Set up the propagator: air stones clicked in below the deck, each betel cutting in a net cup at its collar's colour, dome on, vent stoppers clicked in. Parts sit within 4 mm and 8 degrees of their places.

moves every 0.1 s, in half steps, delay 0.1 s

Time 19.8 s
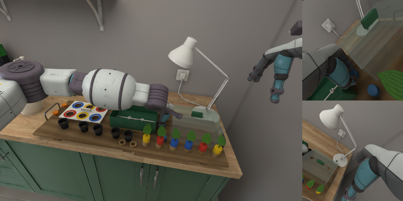C534 R600550358500600501513499599119t521486652i530630654m506630655e614529223 L528627386494600503455500411008t521463653i523422655m508446588e403562362

L500412500t501493499m500500496e498456496
L494398501m500500496e491446491
L480396508500504500500e477446491
L460422516500506500500m500500496e456466493
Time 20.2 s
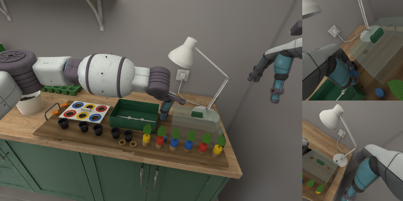C534 R601550358500600501513499599119t521486652i530630654m506630655e614529223 L527608387494600504454500411008t522463653i523422655m509446583e401552360

L434480527498508499500e435498498
L419538536497508500500e418528501
L415568538499508502500m500498498e411544501
L423574533500508500500e421546498
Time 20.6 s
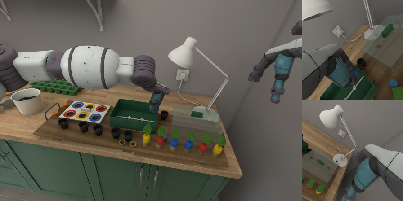C534 R600550358500600501513499599119t521486652i530630654m506630655e614530223 L512610393494600503449500414009t522463653i523422655m509445580e385556360

L437562527500506500500
L453548518500504500500
L476524510
hold
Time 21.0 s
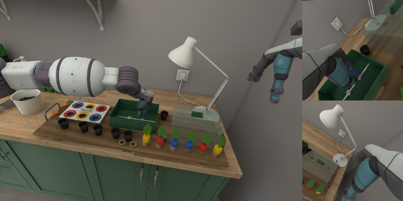C534 R600550358500600501513499599119t521486652i530630654m506630655e614530223 L501620397494600504446500416009t522463653i523422655m509444579e375562359

hold
hold
hold
L501512498
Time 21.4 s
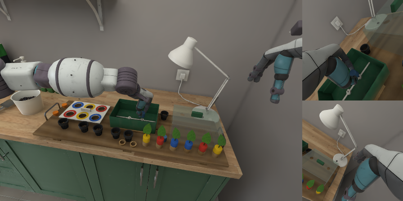C534 R600550358500600501513499599119t521486652i530630654m506630655e614529223 L502620397494600504446500416009t522463653i523422655m509444579e375562359

L503522500
L503522500
L502512504
L500508503500502500500
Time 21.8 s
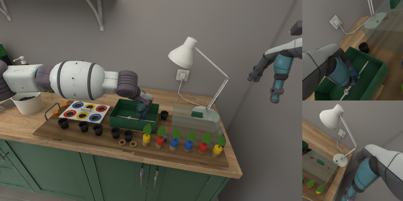C534 R600550358500600501513499599119t521486652i530630654m506630655e614529223 L502624398494600504446500416009t522463653i523422655m509444579e375564360

L499508502
L499506502
hold
hold
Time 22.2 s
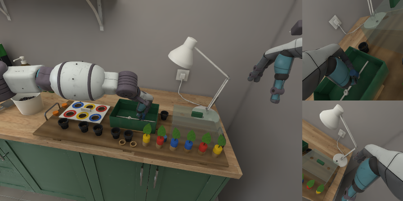C534 R600550357500600501513499599119t521486652i530630654m506630655e614529223 L502624398494600504445500416009t522463653i523422655m509444579e375565360

L500504500
L498502499
L500500497
L501502496
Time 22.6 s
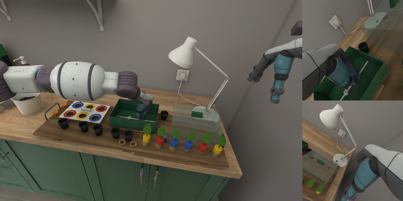C534 R600550358500600501513499599119t521486652i530630654m506630655e614529223 L502624398494600504445500416009t522463653i523422655m509444579e375565360

L501504496
L500506497
L500506500
hold
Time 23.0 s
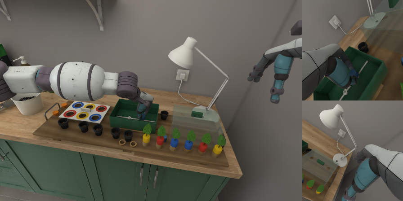C534 R600550358500600501513499599119t521486652i530630654m506630655e614529223 L502625397494600504445500416009t522462653i523421655m509444579e375565360

hold
L500502500e498492499
L499500502
L499500504
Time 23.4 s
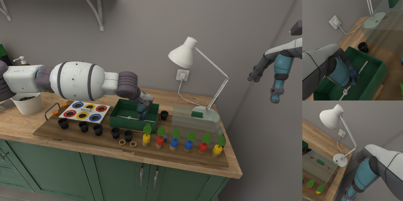C534 R600550358500600501513499599119t521486652i530630654m506630655e614529223 L502624397494600504445500416009t522463653i523421655m509444579e375564359

L498502506
L498504506
L499506504
hold
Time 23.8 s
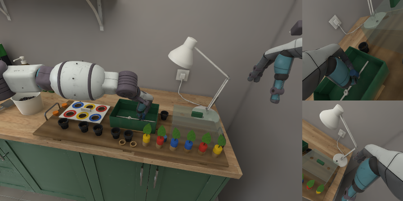C534 R600550358500600501513499599119t521486652i530630654m506630655e614529223 L502625398494600504445500416009t522463653i523422655m509444579e375564359

hold
L499502502
L499500502
L497500500
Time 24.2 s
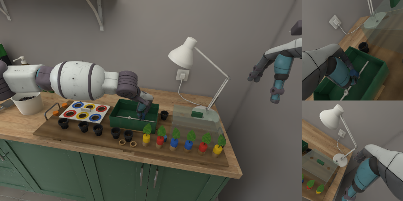C534 R600550358500600501513499599119t521486652i530630654m506630655e614529223 L502624398494600504445500416009t522463653i523422655m509444579e375564359

L497500498
L497504498
L498506499
hold
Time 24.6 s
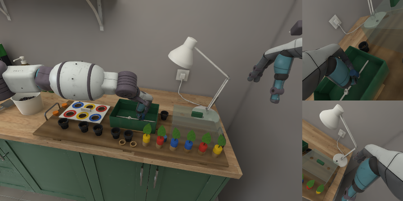C534 R600550358500600501513499599119t521486652i530630654m506630655e614529223 L501625398494600504445500416009t522463653i523422655m509444579e375565359

hold
hold
L500508500t501486496i502514496m500501502
L500516500t503476492i504523492
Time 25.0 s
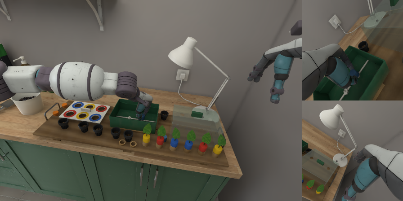C534 R600550358500600501513499599119t521486652i530630654m506630655e614529223 L501626398494600504445500416009t522462653i523422655m509444579e375565359

L500522500t503470489i505528489m500500501
L500522500i505528489
L500522500m500499499
L500518500
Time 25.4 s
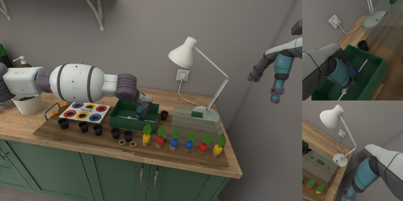C534 R600550357500600501513499599119t521486652i530630654m506630655e614529223 L502627397495600504445501416007t521461653i523422654m509444580e375566360

L499504502t504472490m500500499
L499490502
L500490500e503488500
L500490500
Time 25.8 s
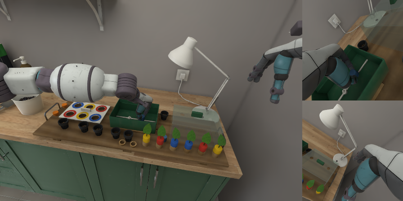C534 R601550358500600501513499599119t521486652i530630654m506630655e614529223 L501626398494600504445500416007t522462653i524423654m509444579e375565359

hold
hold
L500498500t503474491i504525491
L500502500t502488497i502512497
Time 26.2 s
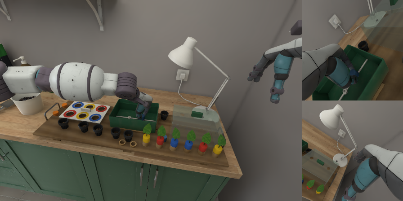C534 R600550358500600501513499599119t521486652i530630654m506630655e614529223 L501626398494600504445500416008t522461653i523423654m509444579e375565359

L500502500t500501500i500499500
hold
hold
Lt500500499i500500499
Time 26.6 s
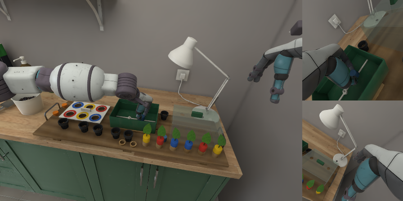C534 R600550358500600501513499599119t521486652i530630654m506630655e614529223 L501626398494600504445500416011t522464653i523420655m509444579e375565359

Lt500501500i500499500
Lt500504500i499497500
Li499496500
Lt500503500i500498500m500501503
Ri502500500m501500500 Lm500501507
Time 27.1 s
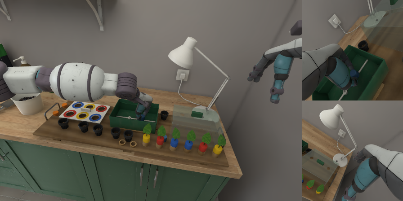C534 R600550358500600501513499599119t521486652i530630654m506630655e614529223 L501626398494600504445500416016t521467653i523417654m509445580e375565359

Ri503500500m502500500 Lm500500507
Ri503500500m503500500 Lm500500508
Lm500500506
Li499500500m500501505
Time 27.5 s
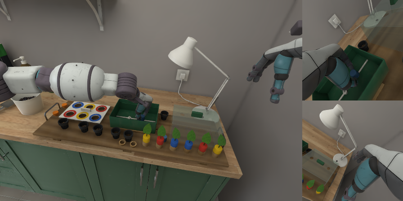C534 R600550358500600501513499599119t521486652i533629654m509630655e614529223 L501626398494600504445500416016t521468653i523417654m509446590e375565359

Lm500500503
hold
Rt500501500i500496501m500498500
Rt500505501i500492501m500495500
R500502500t500508501i500490500m500492500
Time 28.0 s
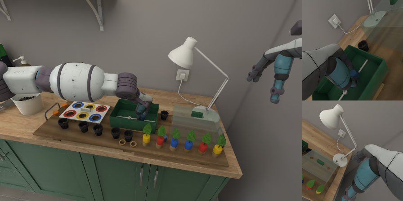C534 R600550358500600501513499599117t521488652i533624655m509628654e614529223 L501626398494600504445500416016t521468653i523416655m509446592e375565359

Rt500510501i500490500m500490500
Rt500510500i500491500m500489500
Rt500510500i500490500m500489500
Rt500510500i500490500m500490500
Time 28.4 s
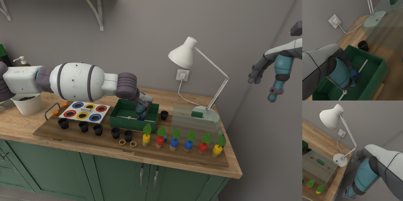C534 R600550358500600501513499599091t522502653i533611655m509614654e614530223 L501626398494600504445500416016t521468653i523416655m509446592e375565359

Rt500510500i500489500m500490500
Rt500511500i501489500m500489500
Rt500511500i501489500m500489500
Rt500511500i500490500m500489500
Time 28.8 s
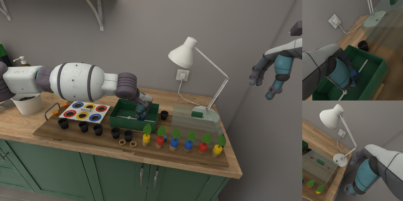C534 R600550358500600501513499599064t522515653i534597655m509601655e614530223 L501626398494600504445500416016t521468653i523416655m509446592e375565359

Rt500510500i500490500m500489500
Rt500509500i500489500m500489500
Rt500509500i500495500m500490500
Rt500510500i500495500m500495500
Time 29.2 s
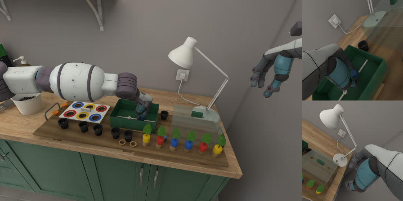C534 R600550358500600501513499599039t522527653i534585655m509587655e614530223 L501626398494600504445500416016t521468653i523416655m509446592e375565359

Rt500503500m500496500
Rt500503500
Rt500502499i500498499
Rt500509498i499496499m500496499
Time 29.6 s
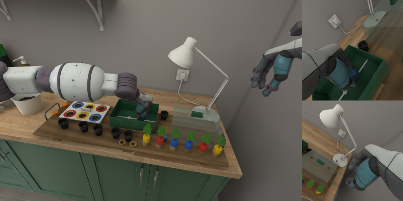C534 R600550358500600501513499599030t522532653i534582654m509583655e614530223 L501626398494600504445500416016t521468653i523416655m509446592e375565359

Rt500501500i500501500m500499500
Rt500502500i500499500m500498499
Rt500497501i500502500m500502500
Ri500501500
hold
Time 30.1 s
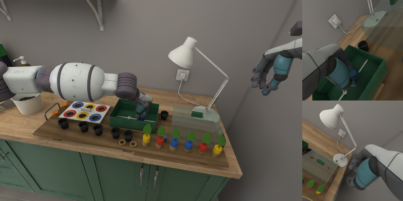C534 R600550358500600501513499599027t522534653i534582654m509582654e614530223 L501626398494600504445500416016t521468653i523416655m509446592e375565359

hold
R504502498
R506504495500502500500
R510504493e501504491
R513506492500504503500e501504488
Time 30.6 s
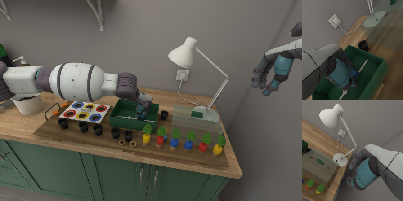C534 R601551357500600501514499599028t522534653i534582654m509583654e615531222 L501626398494600504445500416016t521468653i523416655m509446592e375565359

R516508492500504503500
R518510488499504502500
R522512486499506502500e505516486
R523514485500506503500e505518482
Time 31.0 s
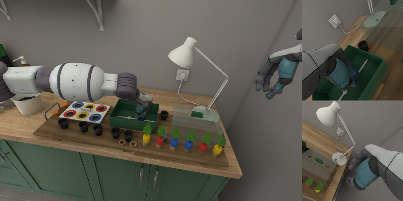C534 R605552355498600501517499599028t522534653i534582654m509583654e616533220 L501626398494600504445500416016t521468653i523416655m509446592e375565359

R523518485500506503500e507522483
R524520483500506503500e509526484 L501500498
R524524483500508503500e509530484
R524526483499508504500e507528483
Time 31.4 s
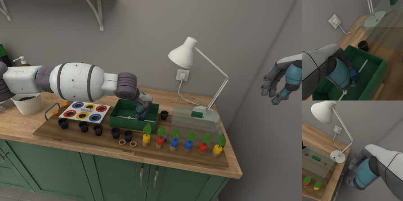C534 R610556352496600502521499598028t522534653i534582654m509583654e617539216 L501626397494600504445500416016t521468653i523416655m509446592e375565359

R524528483499506504500e508530486
R523528485499506504500e508534489
R522532486499508504500e509536491
R520536489498508506500e509538491
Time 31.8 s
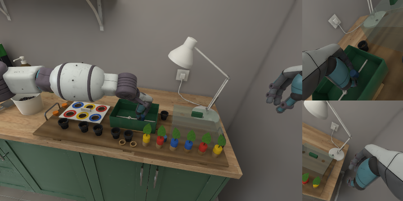C534 R614562348493600502526500596028t522534653i534582654m509583654e619547214 L502626397494600504445500416016t521468653i523416655m509446592e375565359

R516536492499506504500e509540494
R512540494498504506500
R507540497498504506500
R504542501498504506500e508544503
